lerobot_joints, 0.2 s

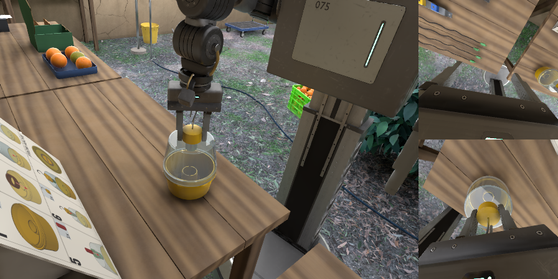R joints 109 21 -110 115 -70 10 136, 466 -146 983, 0 0 -100, 73 -68 0, 44. L joints 134 26 -130 88 -74 39 143, 561 294 1159, 0 0 -100, 0 -100 0, 110. Torso joints 746. Base. Camera 864 226 1340, -65 -52 -56, -67 74 9
{"right_j1.pos": 108.9, "right_j2.pos": 21.0, "right_j3.pos": -110.3, "right_j4.pos": 115.2, "right_j5.pos": -70.3, "right_j6.pos": 10.3, "right_j7.pos": 136.1, "right_grip.pos": 40, "left_j1.pos": 133.6, "left_j2.pos": 26.3, "left_j3.pos": -129.9, "left_j4.pos": 88.0, "left_j5.pos": -74.4, "left_j6.pos": 38.7, "left_j7.pos": 143.2, "left_grip.pos": 100, "t1.pos": 745.7, "forward.pos": 0.0, "left.pos": 0.0, "turn_left.pos": 0.0}

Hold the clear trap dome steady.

{"right_j1.pos": 108.5, "right_j2.pos": 20.9, "right_j3.pos": -110.4, "right_j4.pos": 115.2, "right_j5.pos": -70.2, "right_j6.pos": 10.0, "right_j7.pos": 136.2, "right_grip.pos": 30, "left_j1.pos": 133.5, "left_j2.pos": 26.4, "left_j3.pos": -129.9, "left_j4.pos": 88.1, "left_j5.pos": -74.4, "left_j6.pos": 38.7, "left_j7.pos": 143.2, "left_grip.pos": 100, "t1.pos": 745.8, "forward.pos": 0.0, "left.pos": 0.0, "turn_left.pos": 0.0}
